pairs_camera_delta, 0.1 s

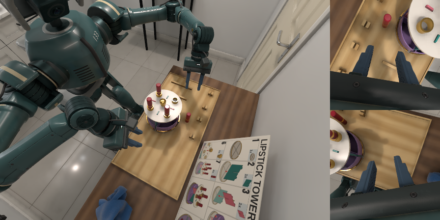R -90 94 503, 47 42 78, 4 87 -50, 34. L 126 -106 680, -9 83 55, -98 -16 9, 42. Base. Camera 701, 0 -50 -86

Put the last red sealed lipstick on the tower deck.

R: position x=-19 y=+31 z=-13 rotation rx=-0.3 ry=-0.4 rz=-1.5 | L: position x=+1 y=+43 z=-5 rotation rx=+0.1 ry=+6.6 rz=+10.0 | base forward=+0 left=+0 turn_left=+0.0
